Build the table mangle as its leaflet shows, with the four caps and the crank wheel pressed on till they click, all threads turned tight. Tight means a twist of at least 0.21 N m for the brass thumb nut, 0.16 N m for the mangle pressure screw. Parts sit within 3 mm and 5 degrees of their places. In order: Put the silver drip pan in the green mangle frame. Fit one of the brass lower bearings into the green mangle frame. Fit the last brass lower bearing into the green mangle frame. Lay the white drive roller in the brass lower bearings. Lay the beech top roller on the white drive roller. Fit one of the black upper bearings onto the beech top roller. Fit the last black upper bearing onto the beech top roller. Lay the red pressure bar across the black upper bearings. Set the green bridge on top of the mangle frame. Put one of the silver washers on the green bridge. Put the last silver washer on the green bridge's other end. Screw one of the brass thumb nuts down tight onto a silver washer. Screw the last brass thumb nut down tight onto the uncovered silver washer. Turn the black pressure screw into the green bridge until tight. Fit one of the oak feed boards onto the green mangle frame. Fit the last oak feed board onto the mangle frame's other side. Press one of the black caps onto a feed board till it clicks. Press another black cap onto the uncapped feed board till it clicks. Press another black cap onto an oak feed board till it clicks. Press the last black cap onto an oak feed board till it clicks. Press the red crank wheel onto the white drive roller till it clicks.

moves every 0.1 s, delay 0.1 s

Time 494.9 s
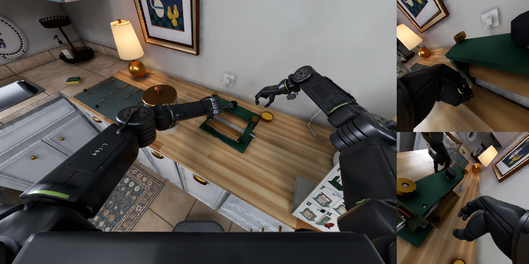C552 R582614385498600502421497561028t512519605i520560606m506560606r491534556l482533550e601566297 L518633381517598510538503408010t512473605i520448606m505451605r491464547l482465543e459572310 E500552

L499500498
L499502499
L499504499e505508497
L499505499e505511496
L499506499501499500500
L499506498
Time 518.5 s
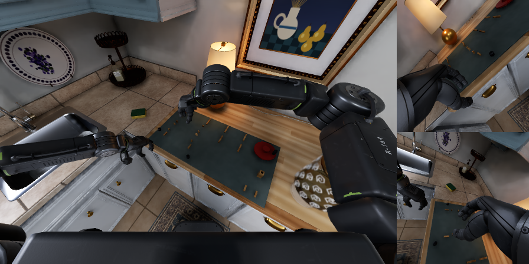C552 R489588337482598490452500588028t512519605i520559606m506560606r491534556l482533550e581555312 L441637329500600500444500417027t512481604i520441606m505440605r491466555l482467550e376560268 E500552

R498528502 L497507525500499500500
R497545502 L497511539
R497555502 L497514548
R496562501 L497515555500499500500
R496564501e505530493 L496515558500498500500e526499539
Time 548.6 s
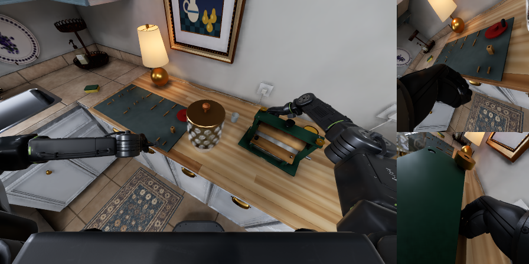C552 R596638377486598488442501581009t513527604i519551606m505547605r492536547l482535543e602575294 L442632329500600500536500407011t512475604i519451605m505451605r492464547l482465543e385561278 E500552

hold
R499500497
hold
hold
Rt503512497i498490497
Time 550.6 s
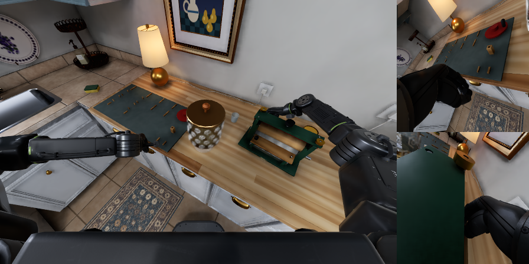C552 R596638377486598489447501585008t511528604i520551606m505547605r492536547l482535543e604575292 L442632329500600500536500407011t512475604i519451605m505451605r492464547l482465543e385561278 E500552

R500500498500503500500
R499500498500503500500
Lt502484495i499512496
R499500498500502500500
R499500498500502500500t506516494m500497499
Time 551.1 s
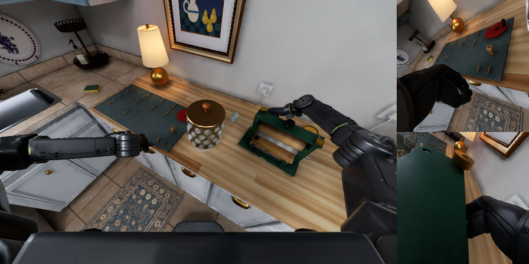C552 R596638377485598490450501587008t511528604i520551606m505547605r492536547l482535543e606575291 L442632329500600500536500407011t511475604i520451606m505451605r492464547l482465543e385561278 E500552

R499500498500503500500
hold
R499500498500503500500
hold
R499500498500503500500 Lt504484495
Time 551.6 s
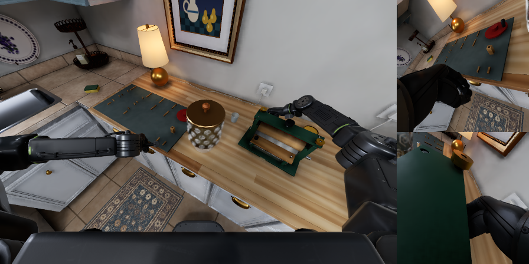C552 R596638376485598491453501588008t512528604i520551606m505547605r492536547l482535543e607574290 L442632329500600500536500407010t510474604i521451606m505451605r492464547l482465543e385561278 E500552

hold
R499500498500502500500
R499500498500502500500
Lt505484495
hold
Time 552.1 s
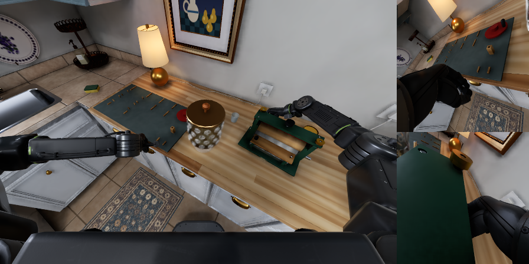C552 R596638376484598491456501590008t512528604i520551606m505547605r492536547l482535543e608574289 L442632329500600500536500407010t510474604i521451606m505451605r492464547l482465543e385561278 E500552

hold
Rt505518494i497485494
R499502498t505520493m500496499
R499504498i497484494
R499506498
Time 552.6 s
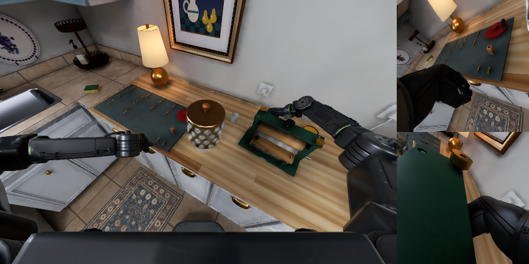C552 R596638377484598491457501590008t512528604i520551606m505547605r492536547l482535543e608574289 L442632329500600500536500407011t511475604i521451606m505451605r492464547l482465543e385561278 E500552

R499508498t505521492m500497499
R499510498
R499511498
R499512498t503522491i499488495m499492496
R501501500500500500500
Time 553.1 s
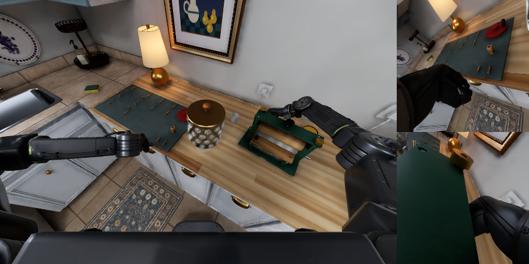C552 R596638378484598492457500590008t512528604i520550606m505547604r492536547l482535543e608575291 L442632330500600500536500407011t511475604i521451606m505451605r492464547l482465543e386561279 E500552

R500501499
hold
Lt505483495i497512495
Rt505520492m500495497
hold
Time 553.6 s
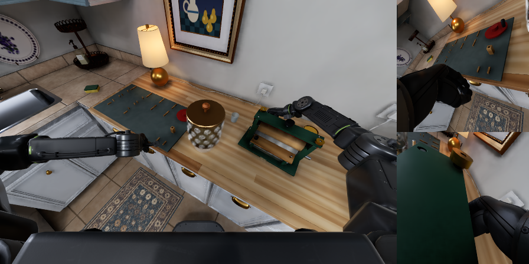C552 R596638377484598492457500590006t511529604i522551605m505545604r492536547l482535543e608575289 L442632329500600500536500407011t512474604i521451606m505451605r492464547l482465543e385561278 E500552

R499500498499500500500
R498498498
R498496498i496487495
hold
hold
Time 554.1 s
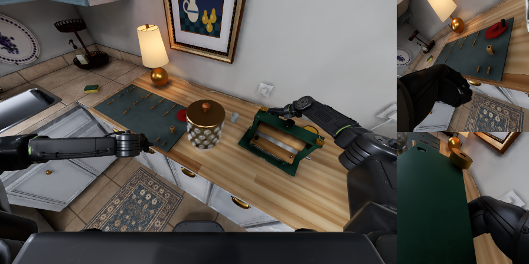C552 R596638376484598491457501590006t511530604i522551605m505545604r492536547l482535543e608574289 L442632329500600500536500407011t512474605i521451606m505451605r492464547l482465543e385561278 E500552

hold
hold
Rt506519493i496486495m500494497
hold
hold
R498497499
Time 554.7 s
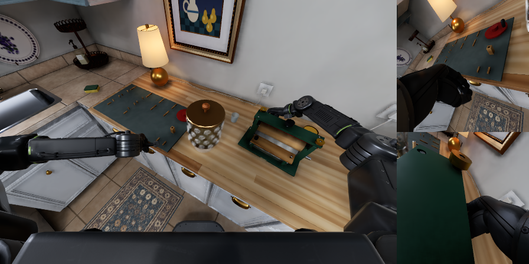C552 R596638376484598491457501590006t511530604i522551606m505545604r492536547l482535543e608574289 L442632329500600500536500407011t512474605i521451606m505451605r492464547l482465543e385561278 E500552

hold
Rt506519493i496484494
hold
hold
Rt504515495i496488496m499495497
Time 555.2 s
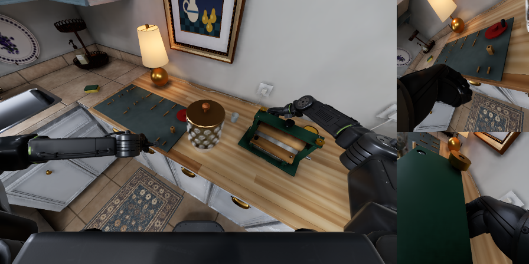C552 R596637376484598491457501590006t512529604i522551606m505545604r492536547l482535543e608574289 L442632329500600500536500407011t512474605i521451606m505451605r492464547l482465543e385561278 E500552

Rt502505499i498496499m500498499
Rt500499500i500501500m500501500
Ri501501500m501502500
Rt500499500i501502500m500503500
Rt501499499i500502499m500503500
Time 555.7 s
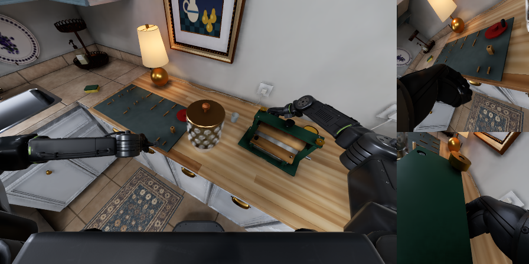C552 R596637376484598491457501590010t511527604i522553606m505546604r492536547l482535543e608574289 L442632329500600500536500407011t512474605i521451606m505451605r492464547l482465543e385561278 E500552

Rt501495500i500505500m500508501r500499501l500500501
Rt502491500i499506500m500513501r500497503l500500502
Rt502491500i498505500m500512501r500499505l500499503
Rt501496500m500506500r500499504l501498505
Ri499500499m500501500
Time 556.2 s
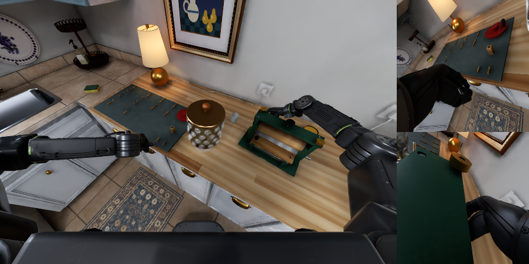C552 R596637376484598491457501590027t513519604i521559606m505558605r492534550l481535545e608574289 L442632329500600500536500407011t512474605i521451606m505451605r492464547l482465543e385561278 E500552

R500499498t500502500r500501503l500500502
Rr500501503l500500502 Lm500504499
R498497498
R496496498
Rr500499501
